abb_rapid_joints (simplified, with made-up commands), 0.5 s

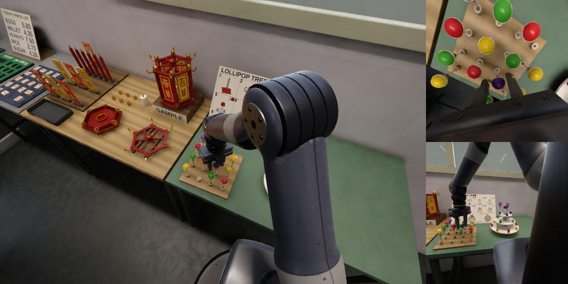R joints -48 45 88 0 47 0, 369 342 94, 0 -1 -100, 74 -67 0, 40. Torso joints 539. Base. Camera 8 187 757, 55 26 -80, 42 -91 0
MoveAbsJ [-48.0,45.4,88.1,-0.2,46.9,0.0], v10, fine, tool0;
g_MoveTo 40.2;
Set_torso [539.0];
Set_base [0.0,0.0,0.0];

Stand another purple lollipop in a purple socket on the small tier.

MoveAbsJ [-48.0,44.6,88.1,-0.2,47.8,0.0], v20, fine, tool0;
g_MoveTo 18.9;
Set_base [0.1,0.1,0.0];
